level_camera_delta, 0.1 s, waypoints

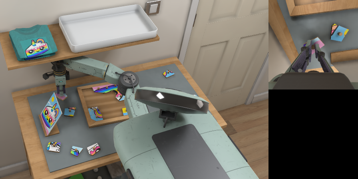R -262 1392 1323, 0 100 1, 22 0 -98, 9. Base. Camera 1463, 7 71 70, 100 -9 0

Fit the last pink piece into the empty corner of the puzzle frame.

R541494518500573500497 B500500500
